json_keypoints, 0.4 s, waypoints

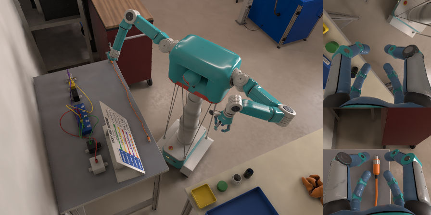R 122 -750 59, -34 -58 -74, -36 81 -47, 38, tips 0 -26 123, 26 0 123, 0 26 123, -26 0 123. L 344 307 271, 6 -11 -99, -29 -95 9, 39, tips 0 26 123, 26 0 123, 0 -26 123, -26 0 123. Base. Camera 1212 445 1419, -53 -32 -78, -58 81 6
{"right": {"points": [163.2, -680.0, 147.3, 132.5, -773.3, 72.5, 111.7, -726.3, 45.1], "thumb": [0.0, -25.9, 122.9], "index": [25.9, 0.0, 123.2], "middle": [0.0, 25.8, 122.9], "ring": [-26.0, 0.0, 123.0]}, "left": {"points": [336.1, 320.8, 390.2, 335.4, 279.5, 273.8, 352.3, 335.5, 268.6], "thumb": [0.0, 25.9, 123.0], "index": [25.6, 0.0, 122.7], "middle": [0.0, -26.3, 122.7], "ring": [-25.8, 0.0, 122.7]}, "base": [0.0, 0.0, 0.000]}

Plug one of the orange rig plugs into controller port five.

{"right": {"points": [161.9, -684.4, 117.9, 131.0, -778.2, 43.7, 110.0, -731.3, 16.1], "thumb": [0.0, -26.0, 122.9], "index": [26.0, 0.0, 123.1], "middle": [0.0, 26.0, 123.0], "ring": [-26.7, 0.0, 122.9]}, "left": {"points": [336.3, 320.7, 390.2, 335.5, 279.3, 273.7, 352.4, 335.6, 268.6], "index": [25.7, 0.0, 122.6], "middle": [0.0, -26.2, 122.8], "ring": [-25.7, 0.0, 122.7]}, "base": [-0.3, 0.0, 0.000]}
